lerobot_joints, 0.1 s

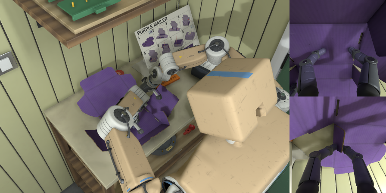R joints 103 14 -118 77 -46 -7 63, 581 -129 66, 49 16 -86, -9 99 14, 0, tips 0 -9 146, 0 6 146. L joints 101 -12 -120 65 -62 10 80, 472 33 19, 21 1 -98, 0 100 1, 60, tips 0 36 146, 0 -40 146. Torso joints 482. Base. Camera -123 451 1053, 50 -45 -74, -67 -75 0
{"right_j1.pos": 102.7, "right_j2.pos": 13.6, "right_j3.pos": -118.0, "right_j4.pos": 77.4, "right_j5.pos": -46.2, "right_j6.pos": -7.3, "right_j7.pos": 63.1, "right_grip.pos": 0, "right_thumb_x.pos": 0.0, "right_thumb_y.pos": -9.3, "right_thumb_z.pos": 145.5, "right_index_x.pos": 0.0, "right_index_y.pos": 5.8, "right_index_z.pos": 146.3, "left_j1.pos": 100.9, "left_j2.pos": -12.5, "left_j3.pos": -120.3, "left_j4.pos": 64.5, "left_j5.pos": -62.0, "left_j6.pos": 9.6, "left_j7.pos": 80.3, "left_grip.pos": 47, "left_thumb_x.pos": 0.0, "left_thumb_y.pos": 36.1, "left_thumb_z.pos": 146.1, "left_index_x.pos": 0.0, "left_index_y.pos": -40.2, "left_index_z.pos": 146.2, "t1.pos": 481.7, "forward.pos": 0.0, "left.pos": 0.0, "turn_left.pos": 0.0}

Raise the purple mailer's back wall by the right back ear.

{"right_j1.pos": 105.1, "right_j2.pos": 12.8, "right_j3.pos": -118.1, "right_j4.pos": 79.0, "right_j5.pos": -49.8, "right_j6.pos": -2.3, "right_j7.pos": 66.2, "right_grip.pos": 0, "right_thumb_x.pos": 0.0, "right_thumb_y.pos": -1.0, "right_thumb_z.pos": 142.0, "right_index_x.pos": 0.0, "right_index_y.pos": -7.2, "right_index_z.pos": 139.8, "left_j1.pos": 99.7, "left_j2.pos": -14.5, "left_j3.pos": -121.9, "left_j4.pos": 61.9, "left_j5.pos": -62.6, "left_j6.pos": 10.2, "left_j7.pos": 80.0, "left_grip.pos": 58, "left_thumb_x.pos": 0.0, "left_thumb_y.pos": 36.0, "left_thumb_z.pos": 146.2, "left_index_x.pos": 0.0, "left_index_y.pos": -53.9, "left_index_z.pos": 149.0, "t1.pos": 481.0, "forward.pos": -0.1, "left.pos": 0.0, "turn_left.pos": 0.0}
